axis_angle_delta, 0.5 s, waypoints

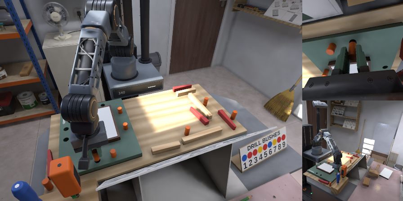R 560 -217 935, 0 0 -100, 0 -100 0, 18. Base. Camera 932 -168 1420, -72 28 -63, 35 94 1

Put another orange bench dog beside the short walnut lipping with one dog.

position: 0.0 0.0 -2.1; rotation: 0.11 -0.99 0.01 0.1; gripper: 1.2
base: 0.0 0.0 0.0
